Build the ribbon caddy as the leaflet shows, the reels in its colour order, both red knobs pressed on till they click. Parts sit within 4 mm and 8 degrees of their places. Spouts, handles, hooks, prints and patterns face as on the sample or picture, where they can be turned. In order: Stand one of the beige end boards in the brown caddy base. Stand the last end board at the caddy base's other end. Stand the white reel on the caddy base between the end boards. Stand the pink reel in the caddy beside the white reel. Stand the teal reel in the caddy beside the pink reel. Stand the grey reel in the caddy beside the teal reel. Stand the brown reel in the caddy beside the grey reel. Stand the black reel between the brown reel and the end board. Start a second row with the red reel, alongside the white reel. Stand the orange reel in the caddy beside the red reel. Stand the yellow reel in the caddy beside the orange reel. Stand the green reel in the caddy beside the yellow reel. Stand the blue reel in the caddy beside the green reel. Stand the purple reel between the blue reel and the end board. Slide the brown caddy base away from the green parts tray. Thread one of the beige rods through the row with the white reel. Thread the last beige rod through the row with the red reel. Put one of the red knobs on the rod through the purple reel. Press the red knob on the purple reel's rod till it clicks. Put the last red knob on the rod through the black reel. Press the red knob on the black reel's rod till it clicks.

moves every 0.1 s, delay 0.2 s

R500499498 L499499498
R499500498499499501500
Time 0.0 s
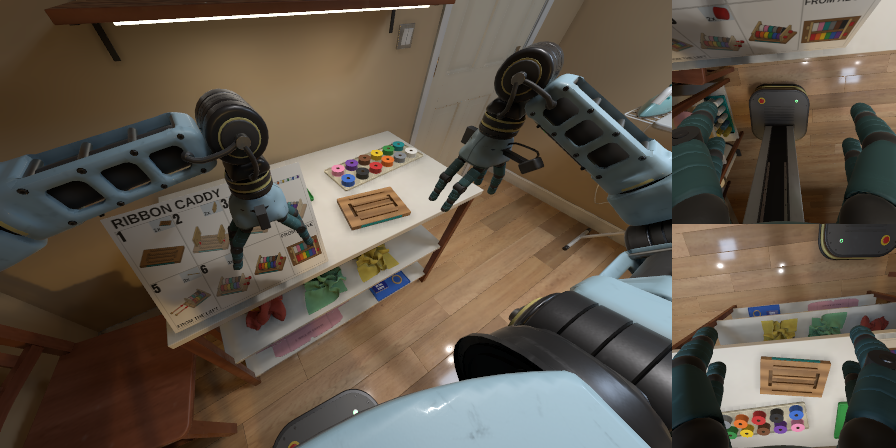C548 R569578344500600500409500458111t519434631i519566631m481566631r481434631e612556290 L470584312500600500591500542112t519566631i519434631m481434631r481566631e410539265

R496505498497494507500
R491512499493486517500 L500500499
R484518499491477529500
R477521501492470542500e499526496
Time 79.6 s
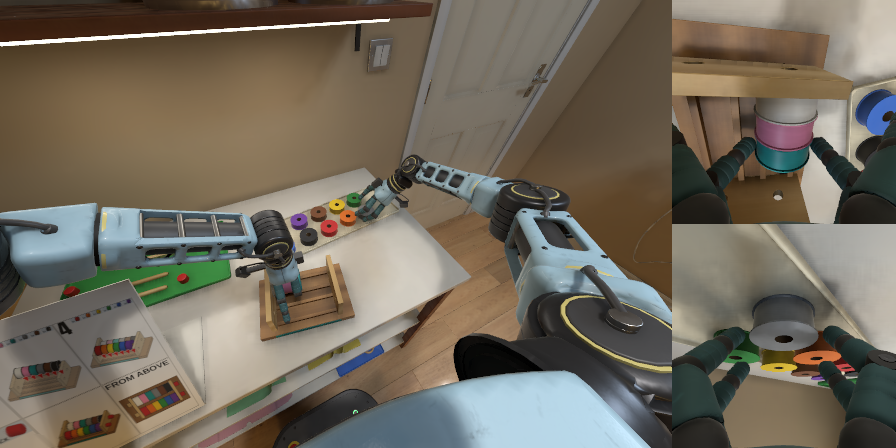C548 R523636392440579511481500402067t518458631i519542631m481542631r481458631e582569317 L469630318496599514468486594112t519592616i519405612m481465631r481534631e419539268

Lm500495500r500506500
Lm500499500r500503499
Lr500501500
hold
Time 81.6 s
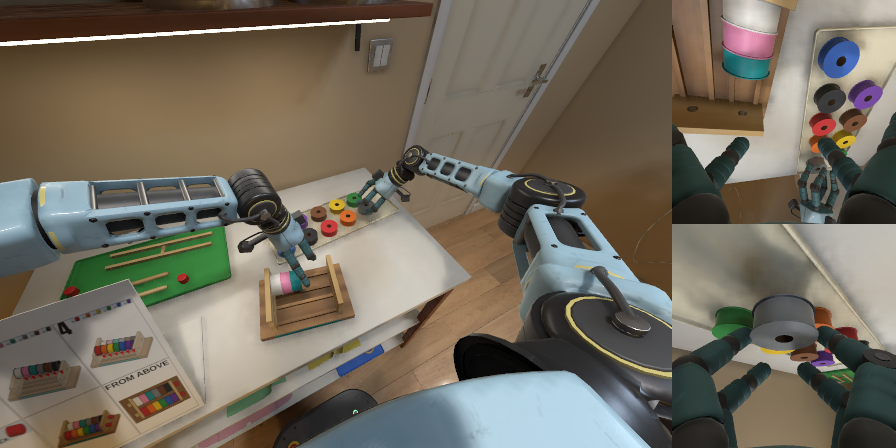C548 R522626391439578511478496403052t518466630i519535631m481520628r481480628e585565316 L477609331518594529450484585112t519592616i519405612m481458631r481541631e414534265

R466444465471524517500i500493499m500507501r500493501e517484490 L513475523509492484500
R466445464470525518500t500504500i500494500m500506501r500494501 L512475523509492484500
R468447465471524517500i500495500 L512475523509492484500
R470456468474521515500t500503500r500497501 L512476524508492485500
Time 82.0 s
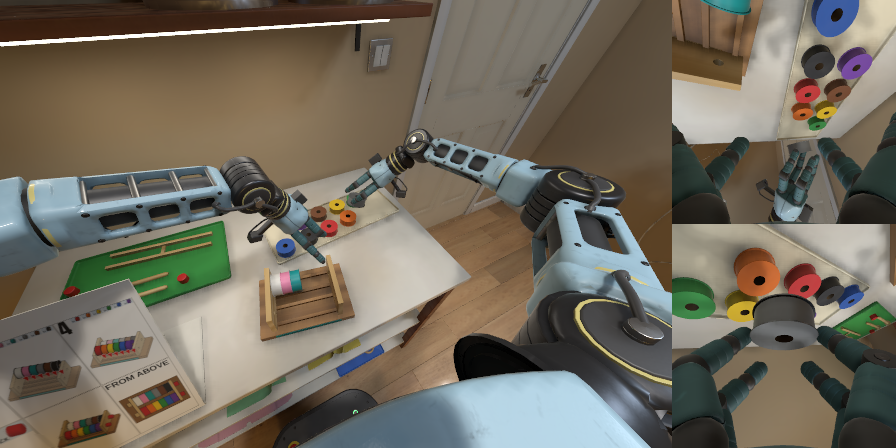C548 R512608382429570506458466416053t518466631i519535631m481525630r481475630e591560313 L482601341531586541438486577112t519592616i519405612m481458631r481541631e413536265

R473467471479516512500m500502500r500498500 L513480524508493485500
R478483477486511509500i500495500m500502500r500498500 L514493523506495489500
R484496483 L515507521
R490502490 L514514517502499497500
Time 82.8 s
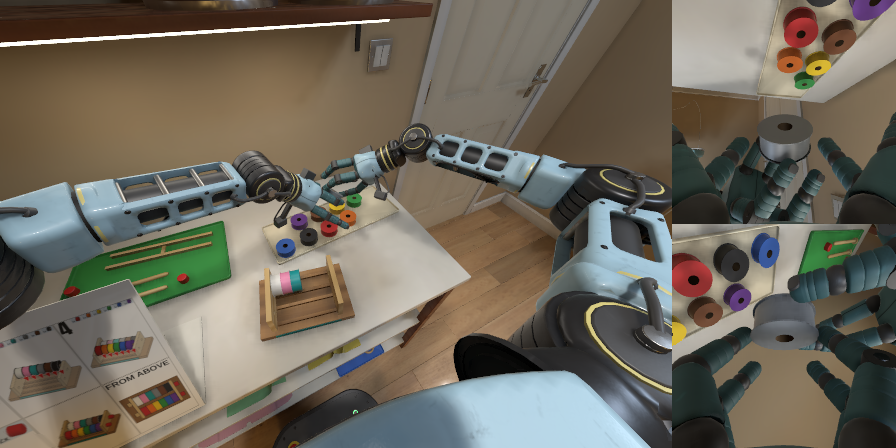C548 R497591366417556507448429452054t518466631i519536632m481530631r481470631e598556308 L492596357544571555427493568112t519592616i519405612m481458631r481541631e418542269

Ri500494500m500499500r500501500
Rt500504500i500493500m500498500r500502500
hold
hold
Ri500495499m500501500r500499500 Lm500507500r500493500
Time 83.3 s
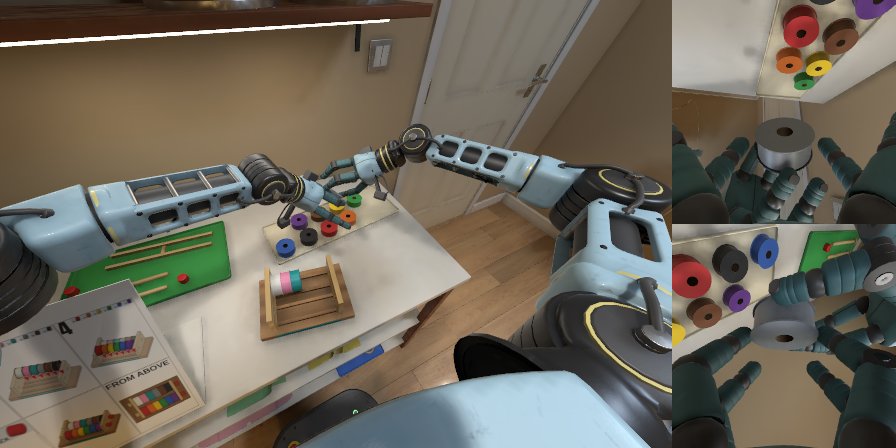C548 R497592366417556507448429452053t518466632i519535632m481529631r481470631e597556308 L493597358544570556426493567112t519592616i519405612m481458631r481541631e420543270

Rt500503499
Lr500493500
R500499499i500496500 Lm500505500r500494500
Rm500501500r500499500 Lm500505501r500494500
Lm500505500r500493499
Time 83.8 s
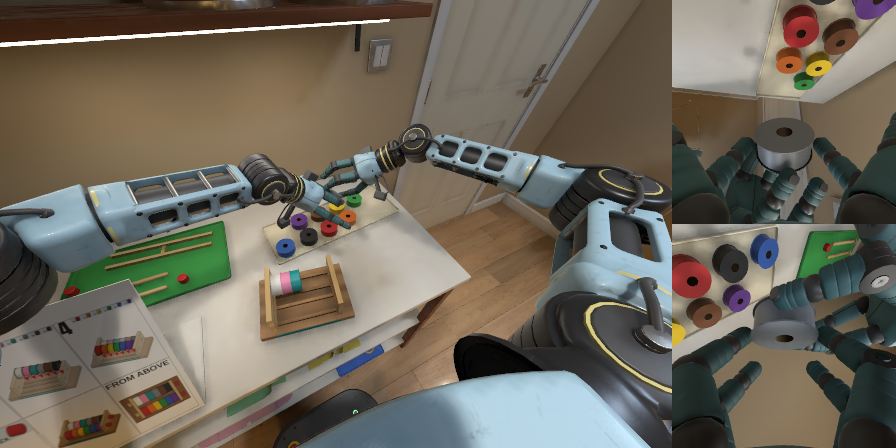C548 R497591366417556507448429452054t518466631i519536631m481530631r481470631e597556309 L493597358544570556426493567112t519592616i519405612m481464631r481536631e420543270

Ri500495499 Lm500505500
Ri500494499m500499500r500501500
Rt500504500i500493499r500502500
Rm500498500
hold
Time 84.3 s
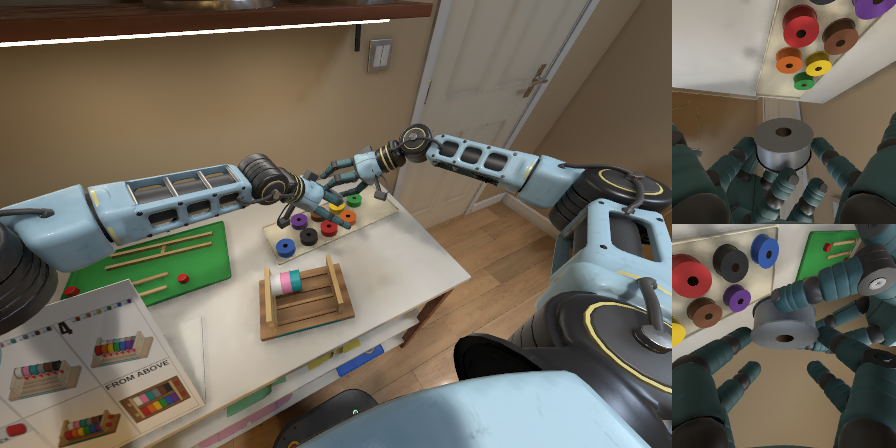C548 R498591366417556506449429452054t518466631i519536631m481530631r481469631e597556309 L493597358544570556426493567112t519592616i519405612m481465631r481534631e420543270

Ri500494500m500500499r500500499
Rt500503500i500495500m500501500r500499500
Rt500502500i500496500
Rt500501500i500499500m500500501r500500501
Rt500499500i500501500m500501500r500499500
Rt500497500i500503500m500503500r500497500
Rt500495500i500505500m500505500r500495500
Rt500492500i500508500m500511500r500489500
Rt500495500i500504500
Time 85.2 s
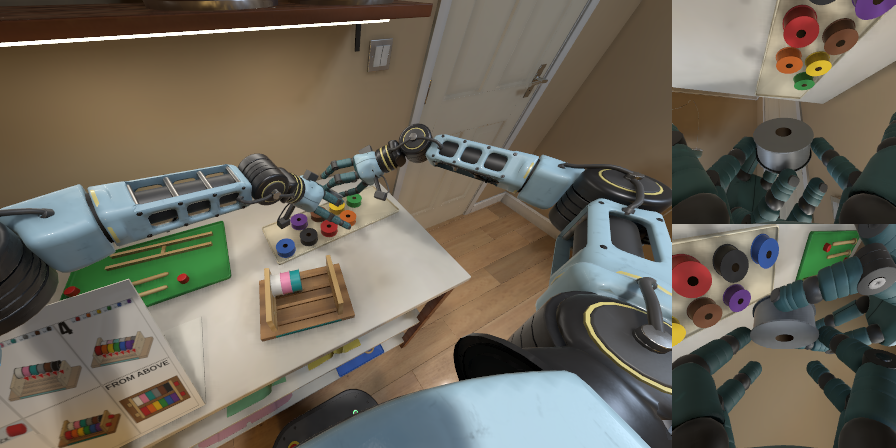C548 R498591367417556507448429452056t518464631i519537631m481530631r481470631e597556308 L493597358544570556426493567112t519592616i519405612m481465631r481534631e420543270

Rt500498500
R500498499 L499500497
R505493504i500499500 L495505492499501502500
R508489510502498499500 L490509486498503505500e494497497
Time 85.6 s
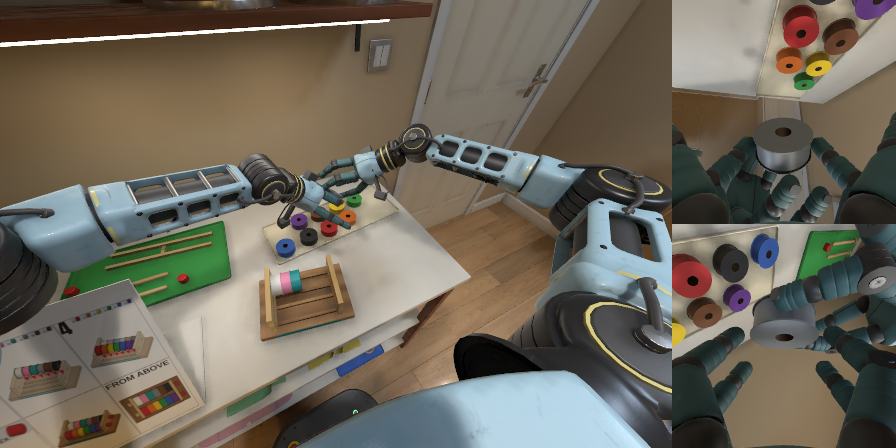C548 R498591367417556507448429452068t518458631i519542631m481540631r481460631e597556309 L493597358544570556426493567112t519592616i519405612m481465631r481534631e420543270

R502499519509492495500 L486511477495507512500e495493497
R492517526518485490500 L484509470492511519500e499489498
R480537530525479486500 L482510463488514525500e503485498
R472551530529476483500 L480512457486517529500
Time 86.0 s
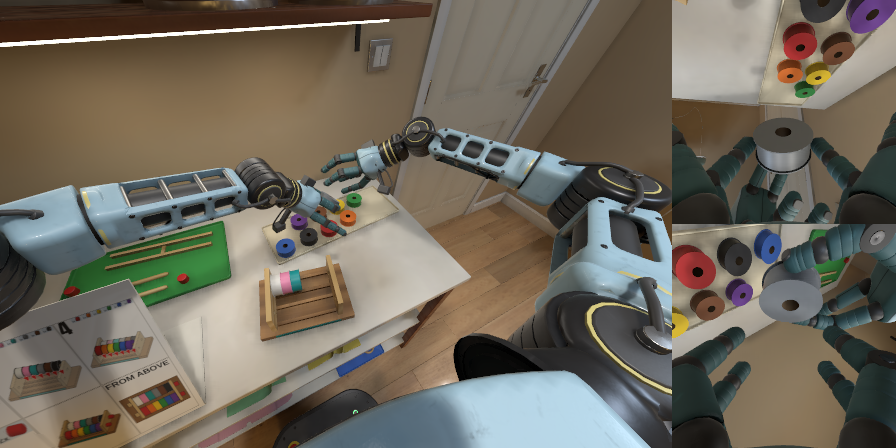C548 R499590370418557506449432448067t518458631i519542631m481541631r481459631e596556310 L490600354541574553429490570112t519592616i519405612m481465631r481534631e418541269

R468557529531475483500 L479514451485518530500
R468556527531476483500 L480516448485519529500
R471550523528478485500 L481516449486518526500
R476542519524482487500 L484515454487516522500
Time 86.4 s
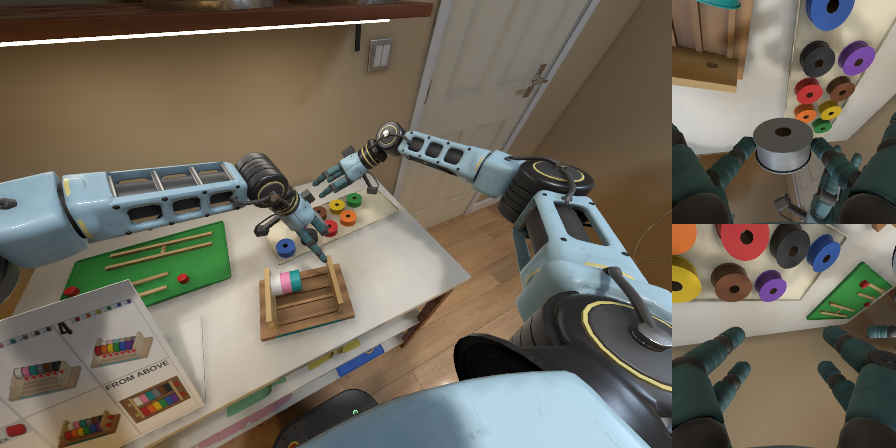C548 R491605381427569504459461418067t518458631i519542631m481541631r481459631e580560319 L483605340523591534448482583112t519592616i519405612m481465631r481534631e418536267

R482532514518487490500 L488512463490512517500
R487522510513491493500 L492508473492509512500
R493512505508495496500 L495505484
hold
